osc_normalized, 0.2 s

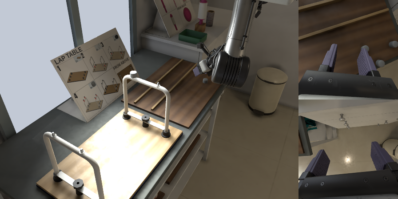R 201 -377 216, 42 6 -91, 14 -99 0, 94. L 207 146 117, 60 -28 -75, -43 -90 -1, 48. Base. Camera -226 1188 760, 46 -65 -60, -81 -58 1

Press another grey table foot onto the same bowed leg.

[0.000, 0.000, 0.000, 0.000, 0.000, 0.000, -1.00, -0.065, -0.226, -0.106, 0.026, 0.035, -0.230, -0.01, 0.000, 0.000, 0.000]
